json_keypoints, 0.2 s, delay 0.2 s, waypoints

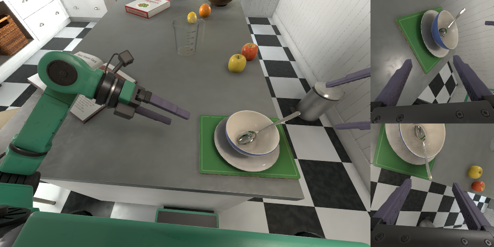R 363 -300 210, 44 30 -85, 82 24 51, 80. L 350 50 143, 6 -81 -59, -31 -57 76, 80. Camera 123 5 452, 56 5 -82, 8 -100 0
{"right": {"points": [310.7, -336.2, 311.5, 322.0, -312.2, 184.3, 404.0, -287.8, 235.2]}, "left": {"points": [343.2, 147.2, 213.1, 334.5, 21.6, 180.7, 365.5, 78.8, 104.9]}}

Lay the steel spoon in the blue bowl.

{"done": true}
